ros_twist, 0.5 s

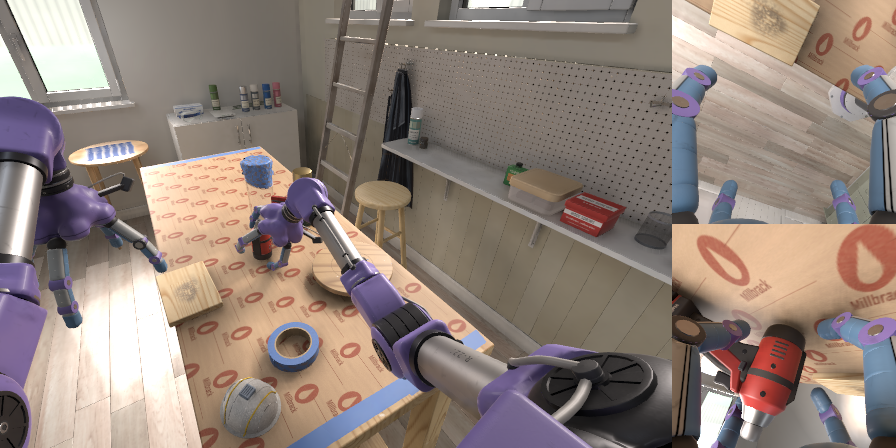R 840 -373 977, 59 25 -77, -10 96 24, 112, tips 0 -66 179, 66 0 179, 0 66 179, -66 0 179. L 738 6 1139, 0 0 -100, -42 -91 0, 195, tips 0 110 179, 110 0 179, 0 -110 179, -110 0 179. Camera 90 -56 1551, 66 -52 -54, -62 -78 0

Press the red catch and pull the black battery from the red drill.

right_twist: {linear: {x: 0.000, y: 0.000, z: 0.000}, angular: {x: 0.00, y: 0.00, z: 0.00}}
right_gripper: {position: 0.093}
right_thumb: {thumb_x: 0.000, thumb_y: 0.012, thumb_z: 0.000}
right_index: {index_x: -0.011, index_y: 0.000, index_z: 0.000}
right_middle: {middle_x: 0.000, middle_y: -0.010, middle_z: 0.000}
right_ring: {ring_x: 0.011, ring_y: 0.000, ring_z: 0.000}
left_twist: {linear: {x: 0.000, y: 0.000, z: 0.000}, angular: {x: 0.00, y: 0.00, z: 0.00}}
left_gripper: {position: 0.195}
left_thumb: {thumb_x: 0.000, thumb_y: 0.000, thumb_z: 0.000}
left_index: {index_x: 0.000, index_y: 0.000, index_z: 0.000}
left_middle: {middle_x: 0.000, middle_y: 0.000, middle_z: 0.000}
left_ring: {ring_x: 0.000, ring_y: 0.000, ring_z: 0.000}
